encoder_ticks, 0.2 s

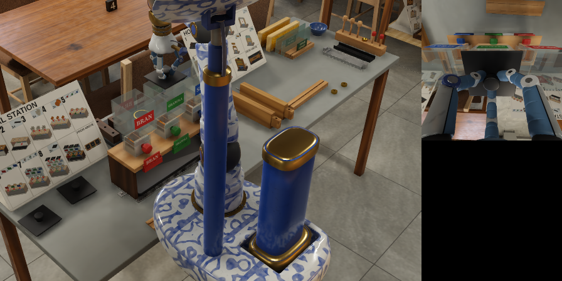R joints 35 12 15 95 -5 72 -79, 457 -167 397, 1 -3 -100, 49 87 -3, 23, tips 0 -20 145, 16 10 145, -17 10 145. Torso joints 586. Base. Camera -711 868 1342, 53 -58 -62, -73 -69 1
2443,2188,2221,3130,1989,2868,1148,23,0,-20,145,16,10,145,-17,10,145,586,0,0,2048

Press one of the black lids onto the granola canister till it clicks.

2479,2203,2265,3122,1982,2867,1156,8,0,1,135,-8,-6,128,9,-4,129,587,0,0,2048
